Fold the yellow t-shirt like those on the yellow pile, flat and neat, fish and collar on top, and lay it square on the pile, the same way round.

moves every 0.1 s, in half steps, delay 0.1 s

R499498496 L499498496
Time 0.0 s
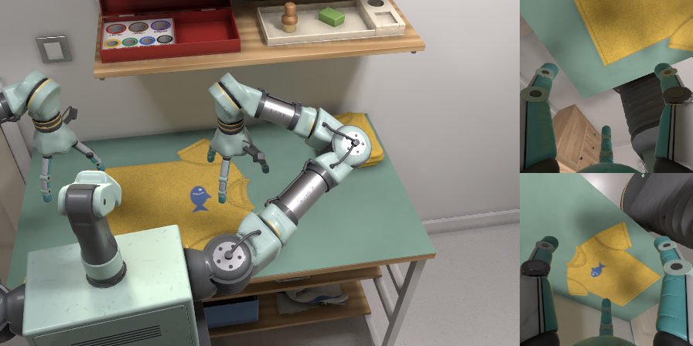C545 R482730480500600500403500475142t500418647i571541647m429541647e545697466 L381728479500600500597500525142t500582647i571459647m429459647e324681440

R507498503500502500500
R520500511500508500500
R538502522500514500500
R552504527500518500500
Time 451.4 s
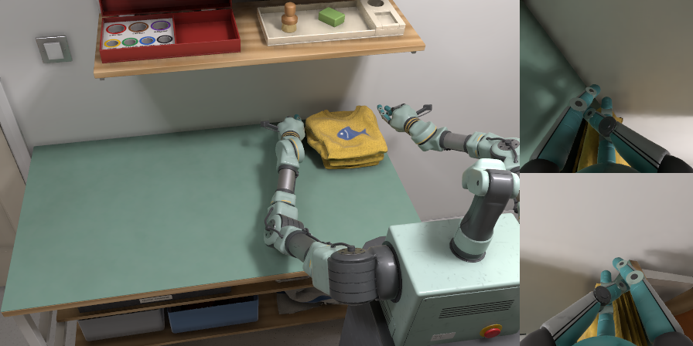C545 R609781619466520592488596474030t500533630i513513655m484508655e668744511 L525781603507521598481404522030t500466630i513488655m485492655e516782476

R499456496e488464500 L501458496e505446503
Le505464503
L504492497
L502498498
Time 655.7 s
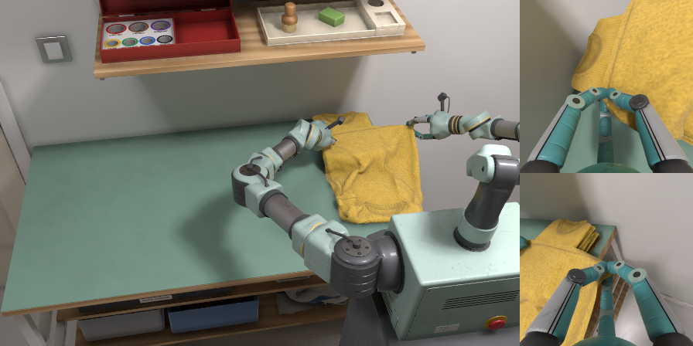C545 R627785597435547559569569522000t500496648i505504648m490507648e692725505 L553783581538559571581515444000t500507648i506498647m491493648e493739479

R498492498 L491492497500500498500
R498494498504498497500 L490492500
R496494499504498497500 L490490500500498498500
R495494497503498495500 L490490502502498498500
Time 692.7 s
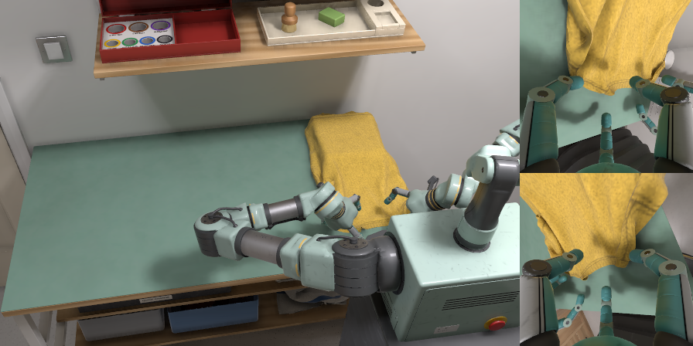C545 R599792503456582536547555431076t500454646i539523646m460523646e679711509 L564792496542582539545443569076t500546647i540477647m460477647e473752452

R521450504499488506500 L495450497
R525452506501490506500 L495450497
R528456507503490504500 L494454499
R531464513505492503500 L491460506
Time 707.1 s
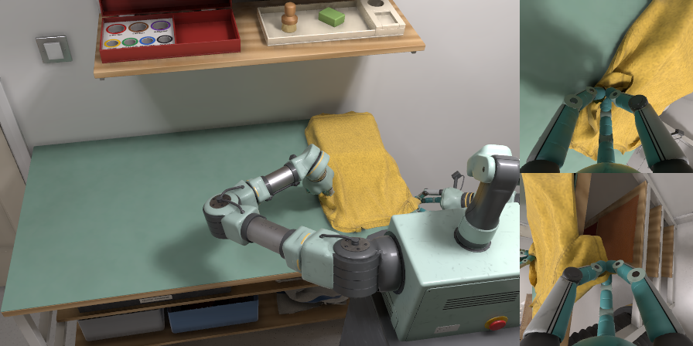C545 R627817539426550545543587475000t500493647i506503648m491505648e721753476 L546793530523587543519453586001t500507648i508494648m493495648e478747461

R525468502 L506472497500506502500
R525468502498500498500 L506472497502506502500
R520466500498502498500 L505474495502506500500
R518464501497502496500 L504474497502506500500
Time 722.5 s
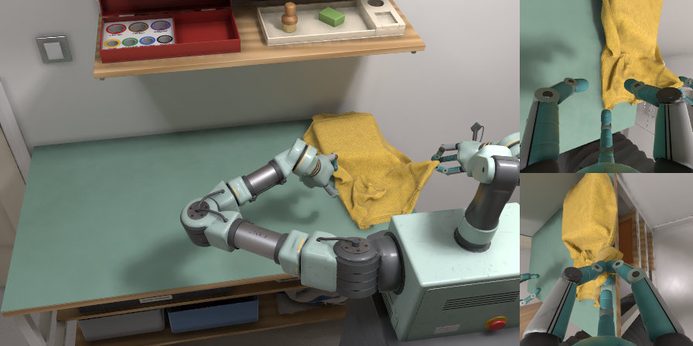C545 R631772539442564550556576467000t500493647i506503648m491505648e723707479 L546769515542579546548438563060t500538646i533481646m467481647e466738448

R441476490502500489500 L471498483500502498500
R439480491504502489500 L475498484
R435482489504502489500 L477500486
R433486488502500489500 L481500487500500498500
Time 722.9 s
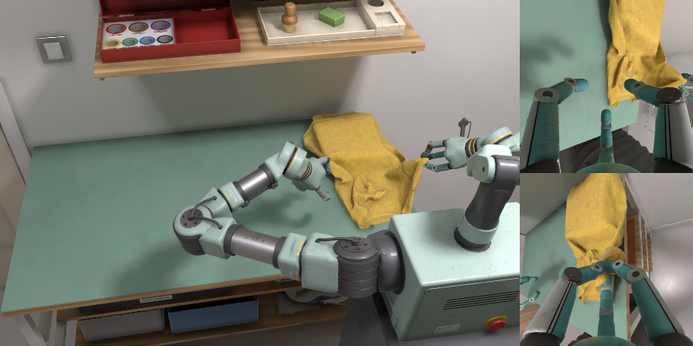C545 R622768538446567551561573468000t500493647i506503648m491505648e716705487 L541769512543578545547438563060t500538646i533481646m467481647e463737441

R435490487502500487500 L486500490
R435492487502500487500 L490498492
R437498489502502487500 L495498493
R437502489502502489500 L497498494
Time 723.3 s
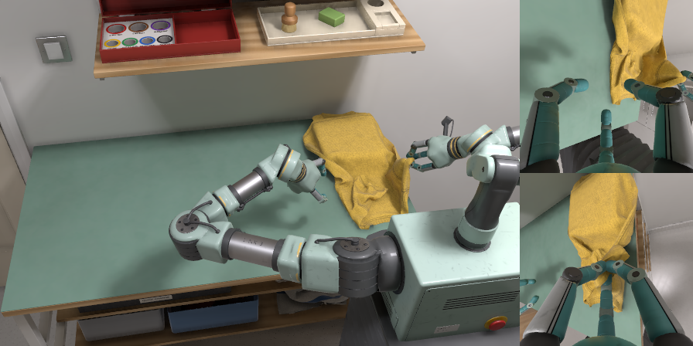C545 R610767537451570552566569469000t500493647i506503648m491505648e704700495 L538770510544578545547438563060t500538646i533481646m467481647e461736437

R439508489502502489500 L499498494
R439512487502502489500 L499498494
R439514489502500487500 L499498494
R441516488502500487500
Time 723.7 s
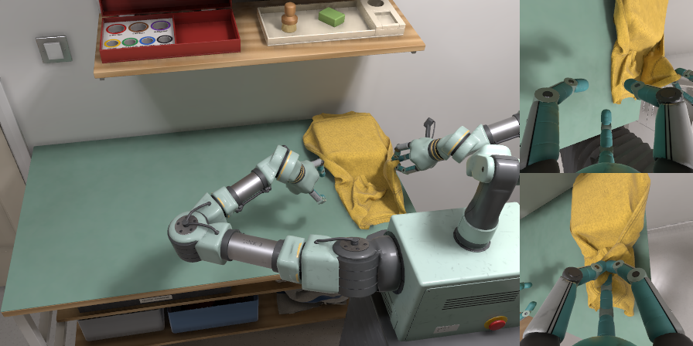C545 R599768535457573553570564469000t500493647i506503648m491505648e689697502 L537770510544578545547438563060t500538646i533481646m467481647e461736436

R443518490500500490500 L499498496
R447520489501500492500 L499498496
R451522488501500492500
R454522490501500492500 L501498496
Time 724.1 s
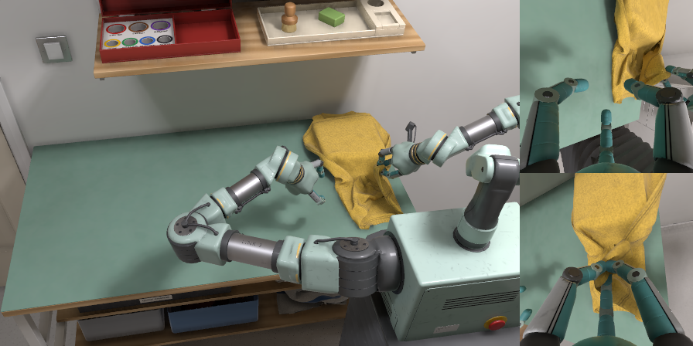C545 R589772534462575553574560469000t500493647i506503648m491505648e675696507 L537770509544578545547438563060t500538646i533481646m467481647e461736436

R455526490501500492500
R458528491501500492500
R462532491501498492500 L500498498
R466530494499498494500
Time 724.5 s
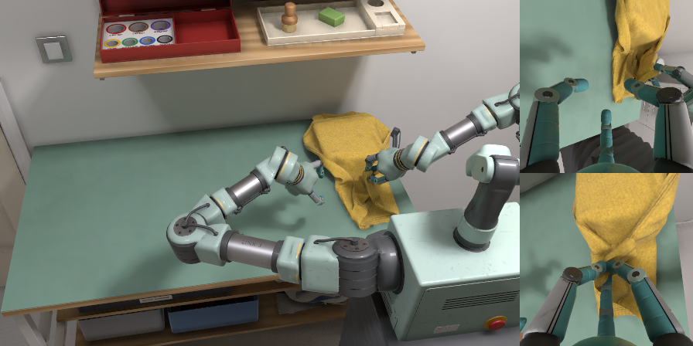C545 R581777532466577554577556469000t500493647i506503648m491505648e662697509 L537770509544578545547438563060t500538646i533481646m467481647e461736435

R472532493
R477530494498500498500
R481530495
R485528495498500498500
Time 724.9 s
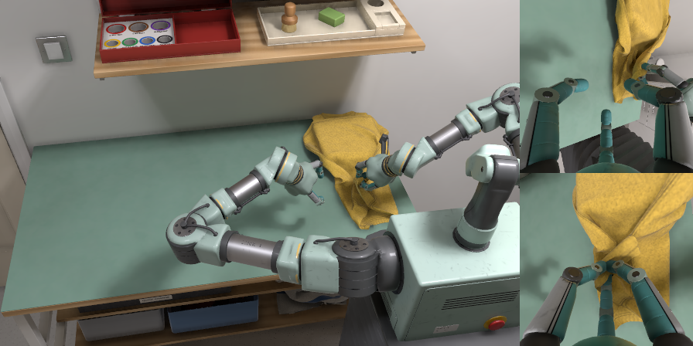C545 R576783531467579553579553469000t500493647i506503648m491505648e654700511 L536770509544578545547438563060t500538646i533481646m467481647e461736435

R487526496
R489524496498500500500
R491522496
R495518497 L504498497
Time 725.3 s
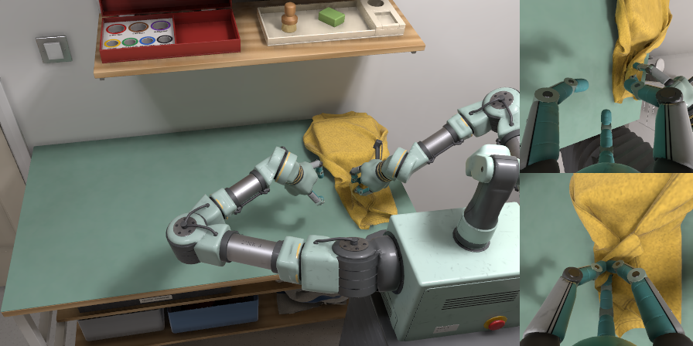C545 R573788531468579552579552469000t500493647i506503648m491505648e650704511 L536770509544578545547438563060t500538646i533481646m467481647e461736435

R500512498
hold
R502498498500500500500
hold
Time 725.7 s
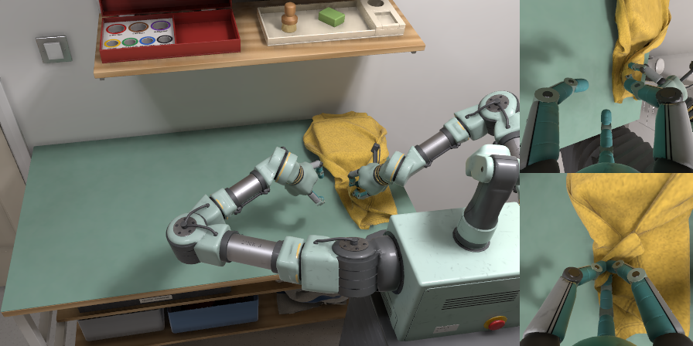C545 R572791531468580551579552468000t500493647i506503648m491505648e650707512 L537770509544578545547438563060t500538646i533481646m467481647e461736435

hold
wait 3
R504498499 L504496497
hold
hold
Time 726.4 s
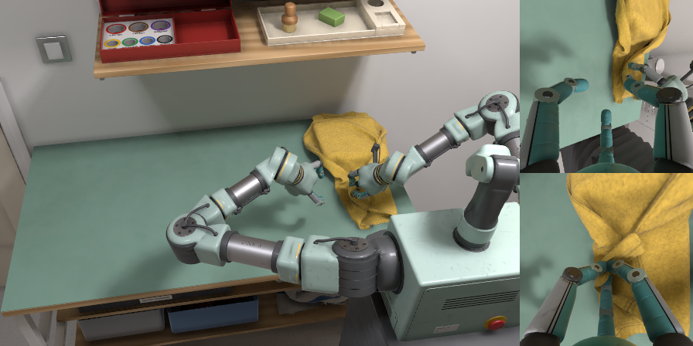C545 R572791531468580551579552468000t500493647i506503648m491505648e649707512 L537770509544578545547438563060t500538646i533481646m467481647e461736435

hold
R506494499
R510490500
R514488499
R518488501
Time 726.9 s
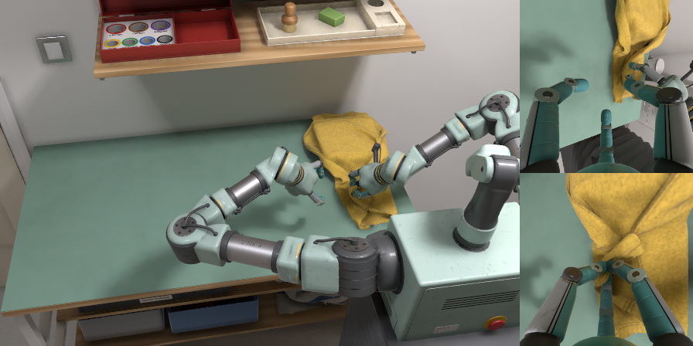C545 R573790531468580551579552468000t500493647i506503648m491505648e650706512 L537770509544578545547438563060t500538646i533481646m467481647e461736435

R520488500
R523488502
R525488502
R525490502
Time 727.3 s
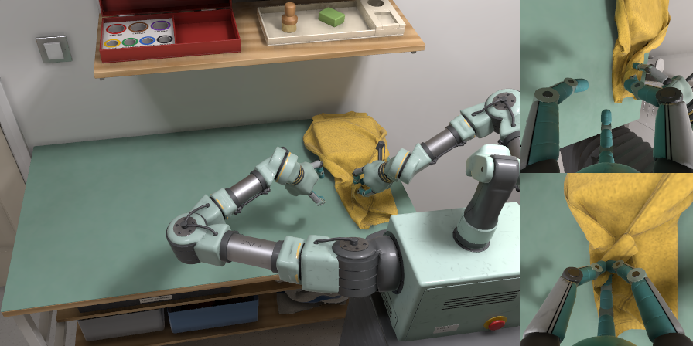C545 R576788532468580551579552468000t500493647i506503648m491505648e653705512 L537770509544578545547438563060t500538646i533481646m467481647e461736435

R527492501
R527496501
R529500501
R527502501
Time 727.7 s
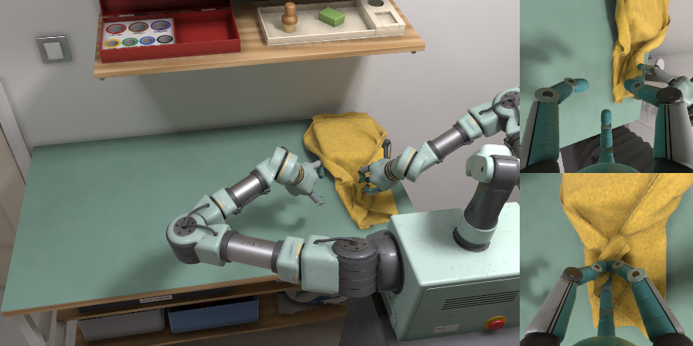C545 R580787532468580551579552468000t500493647i506503648m491505648e658704511 L537770509544578545547438563060t500538646i533481646m467481647e461736435

R527504503498498502500
R525506502
R525508502499498504500
R522508500
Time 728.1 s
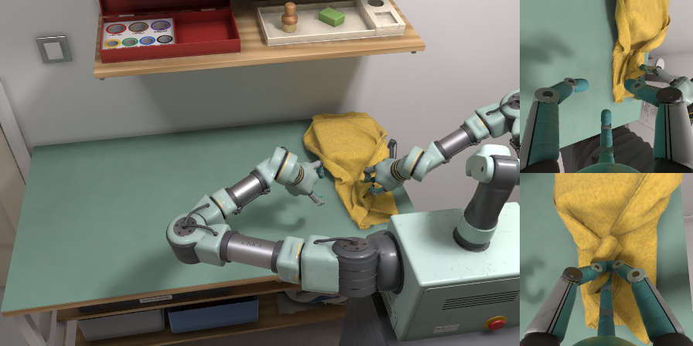C545 R584788533467580551579553468000t500493647i506503648m491505648e663705511 L537770509544578545547438563060t500538646i533481646m467481647e461736435

R518508501500498502500
R516506501500498502500
hold
R506500499
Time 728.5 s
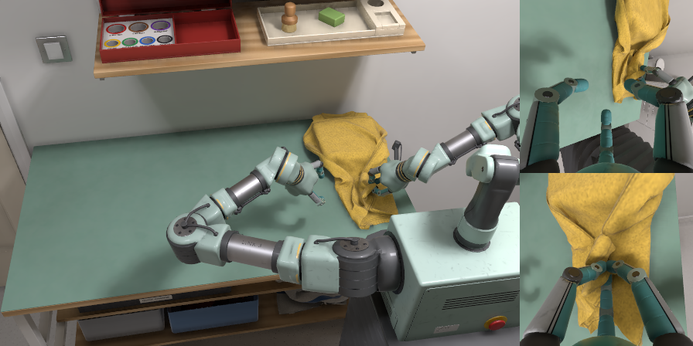C545 R587790533465579550578554469000t500493647i506503648m491505648e667707511 L537770509544578545547438563060t500538646i533481646m467481647e461736435

hold
hold
hold
R508490499
R514482499500500502500
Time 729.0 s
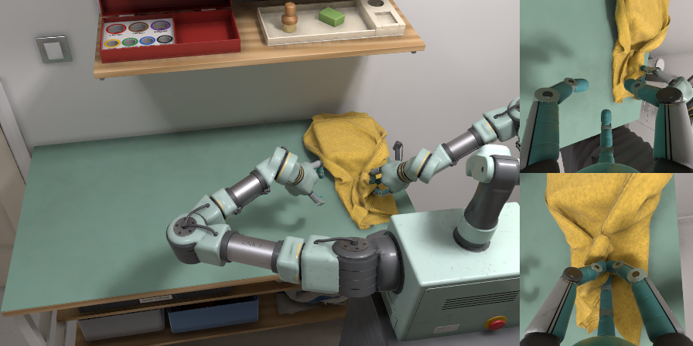C545 R587791533465579550578554469000t500493647i506503648m491505648e668708511 L537770509544578545547438563060t500538646i533481646m467481647e461736435

R520472500503500504500
R524466500503498506500
R529462501503498506500
R533460502501498508500
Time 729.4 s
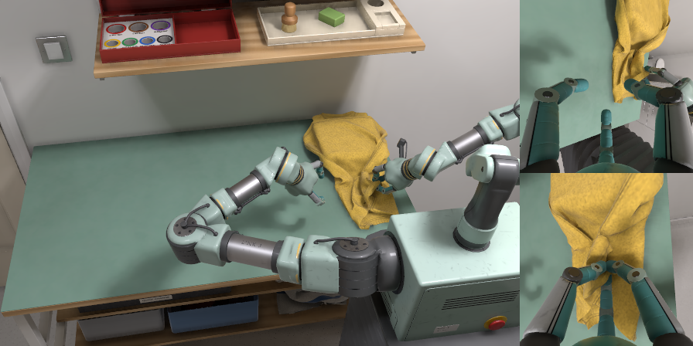C545 R589788533464578551578555470000t500493647i506503648m491505648e672706510 L537770509544578545547438563060t500538646i533481646m467481647e461736435

R537462503501500508500
R541462503501500508500
R545466504501498508500
R549472503502498510500
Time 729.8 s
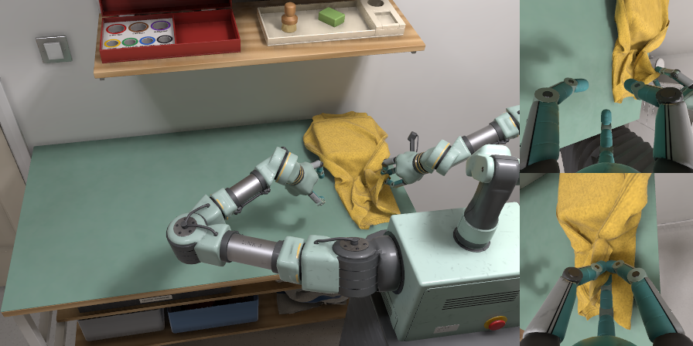C545 R596781534460576551575559471000t500493647i506503648m491505648e681702507 L537770509544578545547438563060t500538646i533481646m467481647e461736435

R554480505500498510500
R556488504500498512500
R560494506500500512500
R564498505498500513500
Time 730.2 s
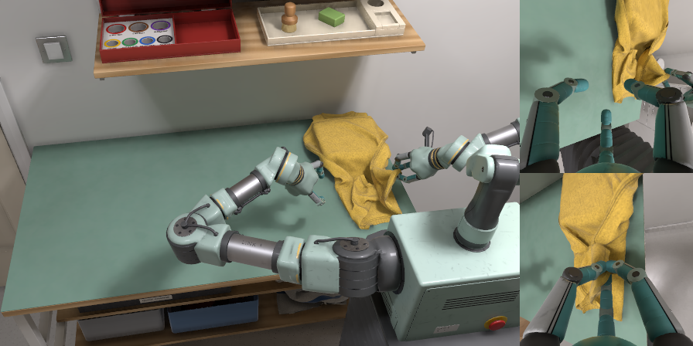C545 R604777535455573551572564472000t500493647i506502648m491505648e694702502 L537770509544578545547438563060t500538646i533481646m467481647e461736435

R566498506498500513500
R567498508499500514500
R564498507499500514500
R560500507498500513500
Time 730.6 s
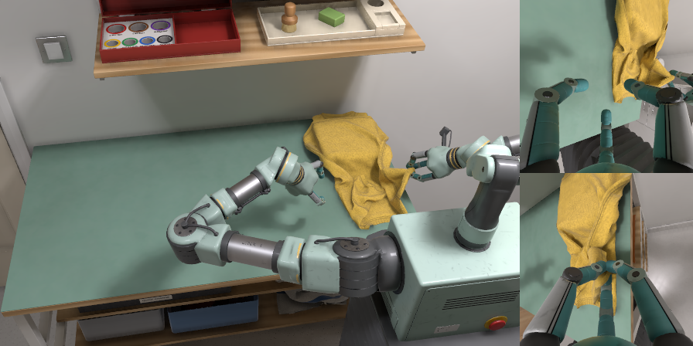C545 R615777537449570550567569472000t500493647i506502648m491505648e707706494 L537770509544578545547438563060t500538646i533481646m467481647e461736435

R554504507498498513500
R550510505498498511500
R545520504498498511500
R541524505498500511500
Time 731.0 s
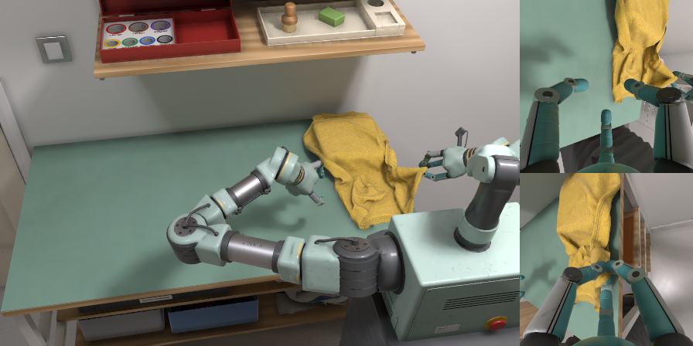C545 R624778538444566549561573471000t500493647i506502648m491505648e717709486 L537770509544578545547438563060t500538646i533481646m467481647e461736435

R537526503498500511500
R533524504499500508500
R527522501499498506500
R520518500
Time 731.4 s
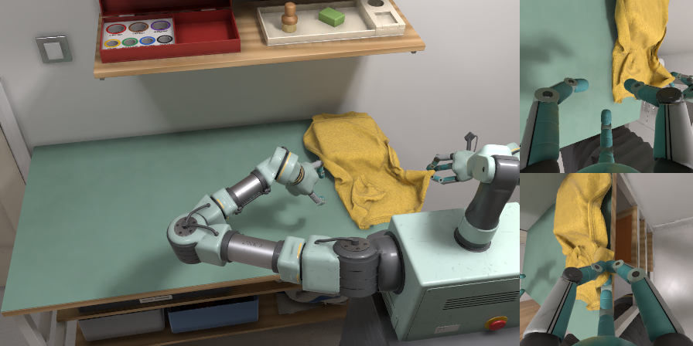C545 R631782539440563548557577471000t500493647i506502648m491505648e722713481 L537770509544578545547438563060t500538646i533481646m467481647e461736435

R506506499
R493496497502500498500
R483484497501502496500
R477480494501502494500
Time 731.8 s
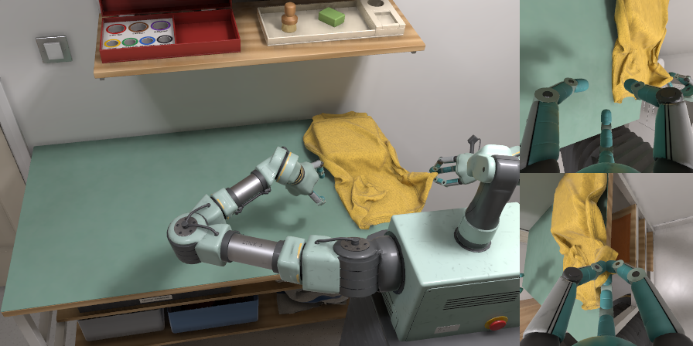C545 R633785539438563548556577471000t500493647i506502648m491505648e723714480 L537770509544578545547438563060t500538646i533481646m467481647e461736435

R473476495501502494500
R468476493501500492500e474486525
R464476494503500491500
R460480491502500489500
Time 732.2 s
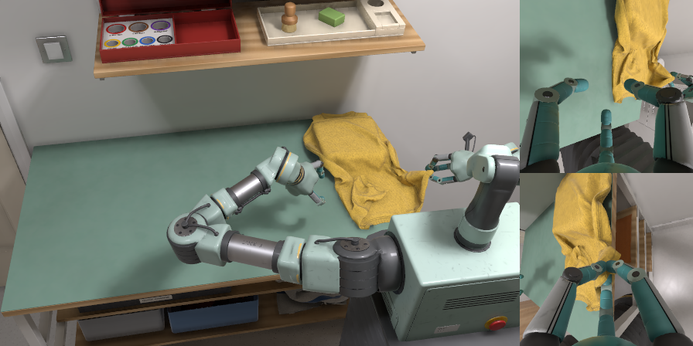C545 R629781539442565549559575471000t500493647i506502648m491505648e721712483 L537770509544578545547438563060t500538646i533481646m467481647e461736435

R456482492502502487500
R452484492502502487500
R450486491504500487500
R448488491504500487500
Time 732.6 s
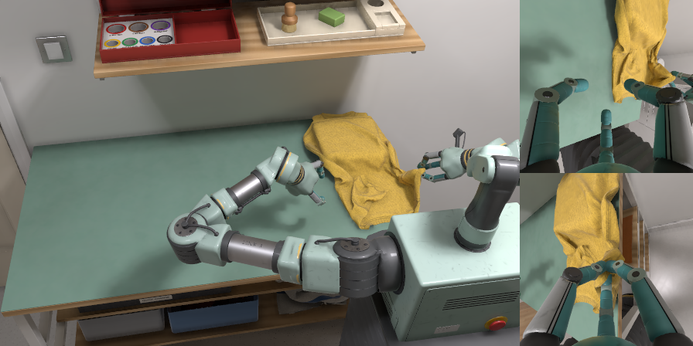C545 R622778538446568550564571471000t500493647i506502648m491505648e714709489 L537770509544578545547438563060t500538646i533481646m467481647e461736435

R445490489503500485500
R443492490501502486500
R443494490501502486500
R445498489501502486500
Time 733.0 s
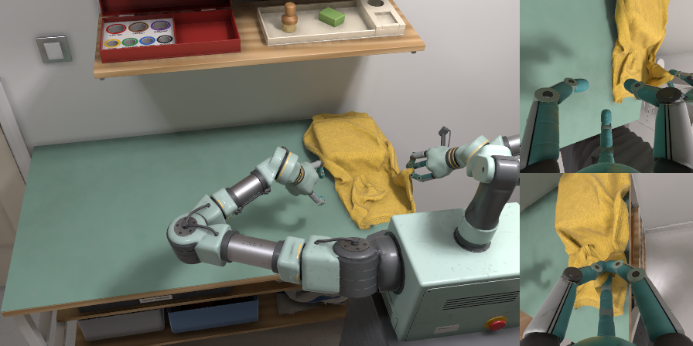C545 R612777537452572551570566472000t500493647i506502648m491505648e704706497 L537770509544578545547438563060t500538646i533481646m467481647e461736435

R445506489501502486500
R447512489500502488500
R450518491500502488500
R454520492500502490500
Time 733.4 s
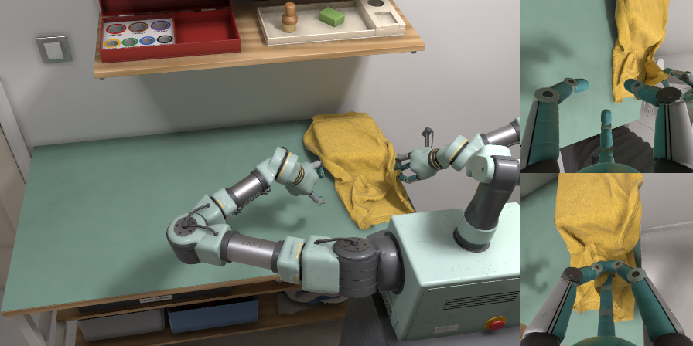C545 R603778535459575552575560472000t500493647i506502648m491505648e690702503 L537770509544578545547438563060t500538646i533481646m467481647e461736435

R460522493500502490500
R464522492499502492500
R470524493499502494500
R474524492499502494500
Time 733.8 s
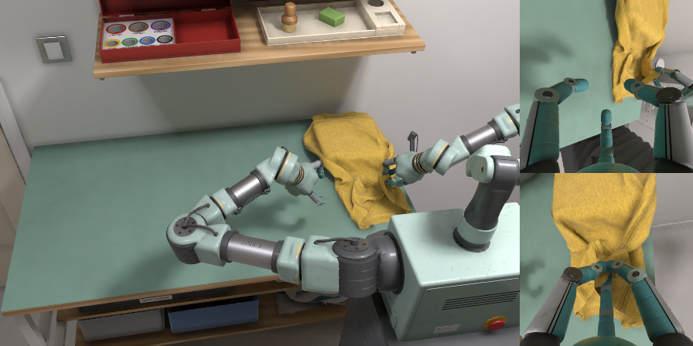C545 R595782534464578552578555471000t500493647i506502648m491505648e677702508 L537770509544578545547438563060t500538646i533481646m467481647e461736435

R481526493
R483524495499500496500
R487522496500500498500
R489518496500500498500
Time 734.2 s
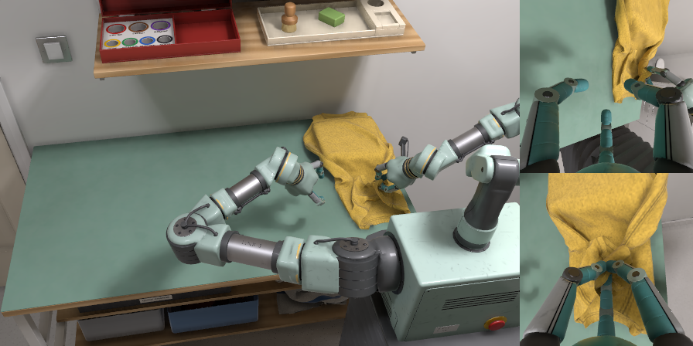C545 R591787534467579552579553470000t500493647i506502648m491505648e670704510 L537770509544578545547438563060t500538646i533481646m467481647e461736435

hold
hold
hold
R502498498
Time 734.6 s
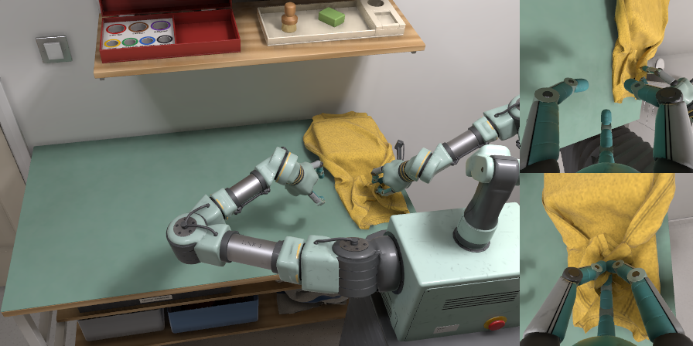C545 R589790533468579552580552469000t500493647i506502648m491505648e668706511 L537770509544578545547438563060t500538646i533481646m467481647e461736435

hold
Rt500527482i469483472m535480470
Rt500516489i480489482m524486481
Rt500493498i502502495m502499494
Rt500477501i519512499m485508498
Rt500478500i522514500m482510499
Rt500482500i520513502m482510501
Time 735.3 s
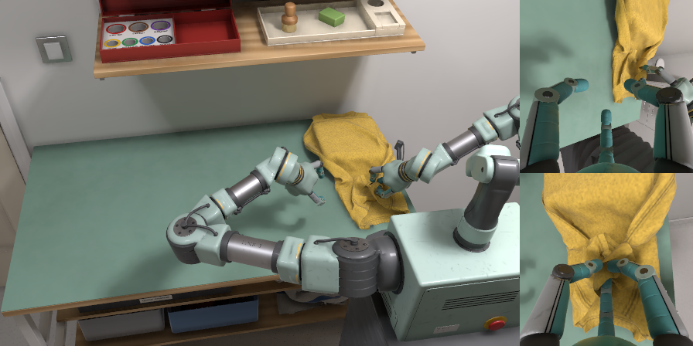C545 R589790533468579552580552469020t500479647i514508645m485509645e668706511 L537770509544578545547438563060t500538646i533481646m467481647e461736435

Rt500494500i508505501m492505501
hold
Rt500501500
Rm501500500
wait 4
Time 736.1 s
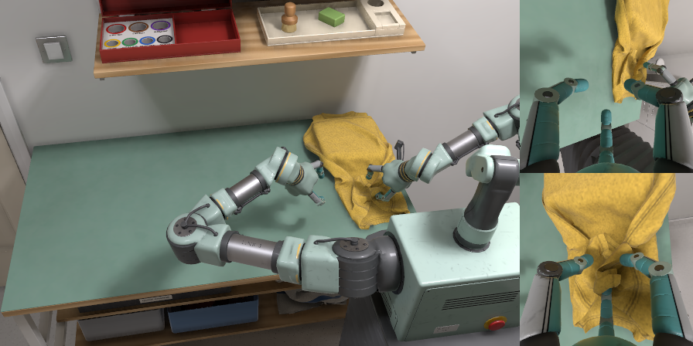C545 R589790533468579552580552469046t500470646i527516647m473516647e668706511 L537770509544578545547438563060t500538646i533481646m467481647e461736435

hold
R498498498
R495498497
R491498496
R489498496
R485498497
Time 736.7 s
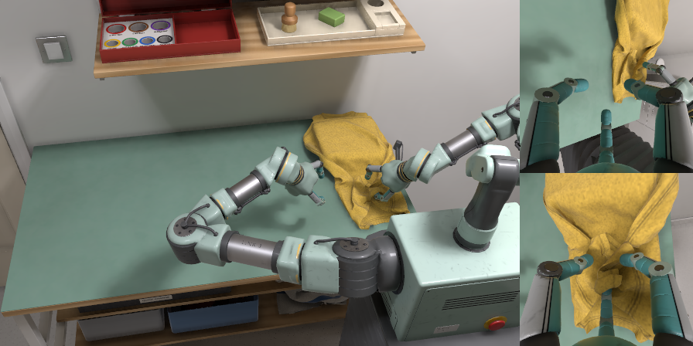C545 R588790533468579552580552470046t500470646i527516647m473516647e667706511 L537770509544578545547438563060t500538646i533481646m467481647e461736435

R483498495
R481498495
R481498493
R479498494
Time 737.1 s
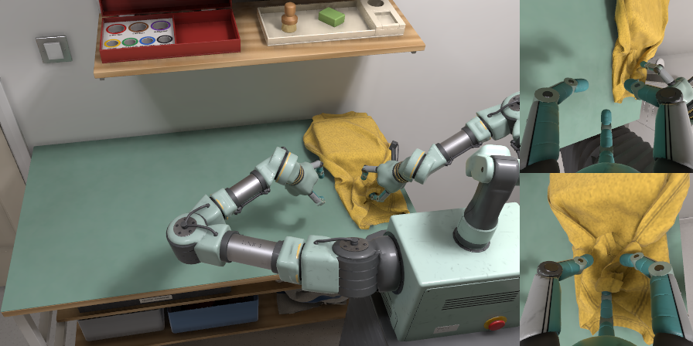C545 R585790533468579552580552469046t500470646i527516647m473516647e663706511 L537770509544578545547438563060t500538646i533481646m467481647e461736435

R474498492
R470498493
R468496492
R466494492
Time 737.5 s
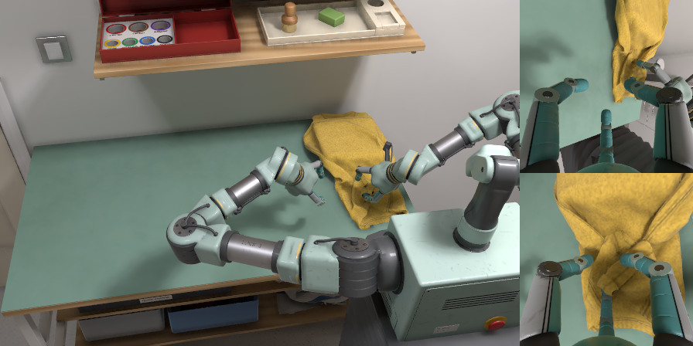C545 R580790532468580552580552469046t500470646i527516647m473516647e659706512 L537770509544578545547438563060t500538646i533481646m467481647e461736435

R468492492
R476488492
R486484492
R497472494500500502500
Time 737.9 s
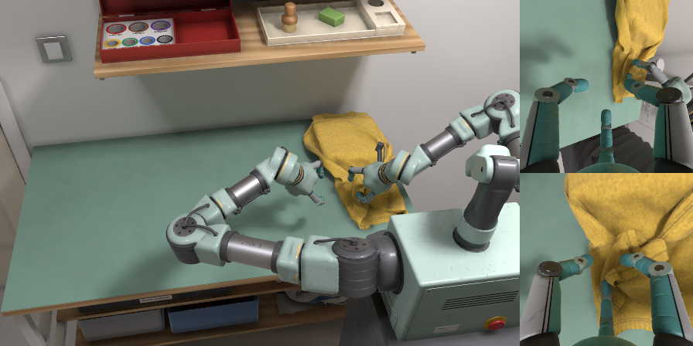C545 R575789531468579552580552469046t500470646i527516647m473516647e653706512 L537770509544578545547438563060t500538646i533481646m467481647e461736435

R505460493499500504500
R511448494497500509500
R515444493497500509500
R517444493498500511500
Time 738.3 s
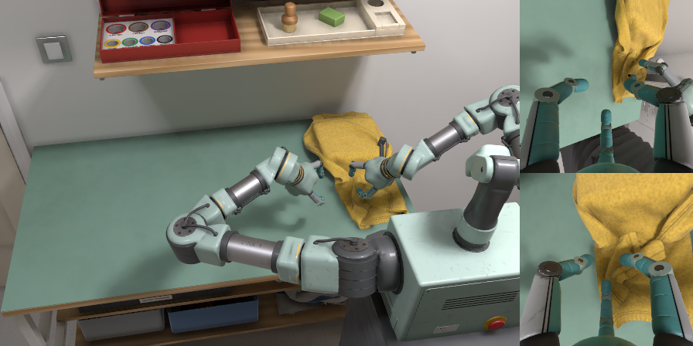C545 R575784530466579551579553469046t500470646i527516647m473516647e654701511 L537770509544578545547438563060t500538646i533481646m467481647e461736435

R519450493497500509500
R527458491497500509500
R535462492497500509500
R545464492497500509500
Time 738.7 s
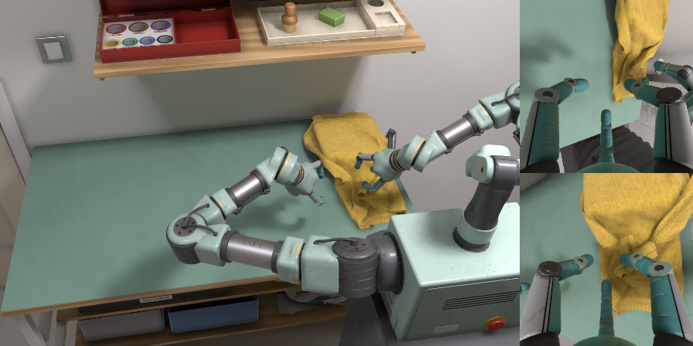C545 R578774529462578550575557468046t500470646i527516647m473516647e661696509 L537770509544578545547438563060t500538646i533481646m467481647e461736435

R553464490497502509500
R561468491499502508500
R565470490500502510500
R568474492500502510500
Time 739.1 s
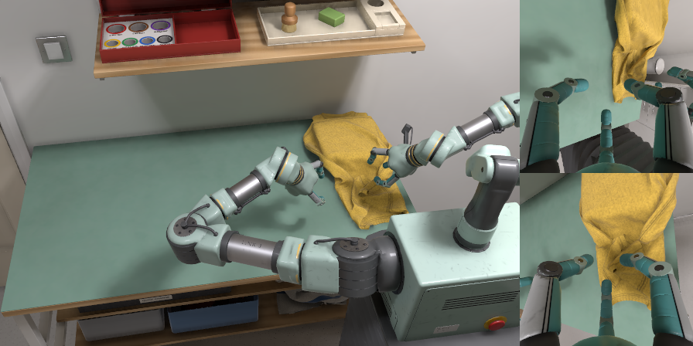C545 R587769528458576550572561467046t500470646i527516647m473516647e673694506 L537770509544578545547438563060t500538646i533481646m467481647e461736435

R570476492499502508500
R568478494499502506500
R566480492499502506500
R562484493499500506500
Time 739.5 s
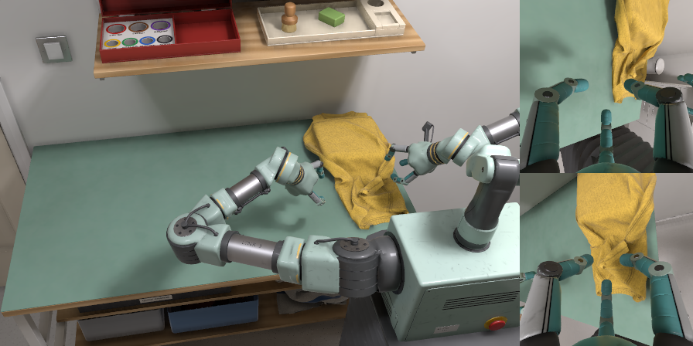C545 R599765527455574550568565466046t500470646i527516647m473516647e688694502 L537770509544578545547438563060t500538646i533481646m467481647e461736435

R558486494499500506500
R552488495499500506500
R544490496
R530494495501502504500
